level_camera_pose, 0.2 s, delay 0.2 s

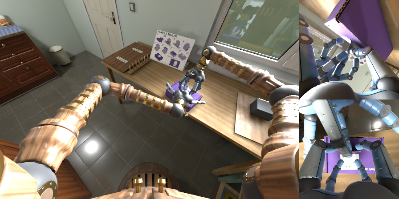R 276 619 561, -31 91 -29, -1 30 95, 68, tips 0 -40 179, 41 0 179, -5 47 181, -48 6 181. L 263 617 545, 43 39 81, -31 91 -27, 14, tips 0 17 179, 144 0 159, 0 -17 179, -146 0 157. Base. Head 0 52. Camera 1558, 0 79 61, 100 0 0
R569655390469591471499530595068t500500500i500500500m500500500r500500500 L566654386543539581469591473014t500500500i500500500m500500500r500500500 B500500500 E500500

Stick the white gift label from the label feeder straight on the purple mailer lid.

R578651399473593475500526597062m504494498r506495498 L566654386543542580467590470014i502500498r501500501 E499500
